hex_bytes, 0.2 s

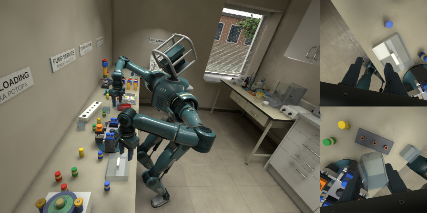R -235 555 984, 0 100 1, 53 -1 85, 46. L -80 548 509, 1 100 1, -79 0 61, 44. Base. Camera 762, 7 48 88, 99 -14 0

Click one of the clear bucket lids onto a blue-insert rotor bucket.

69F6277FD7EE80F678A678008008008008008009A0800800800
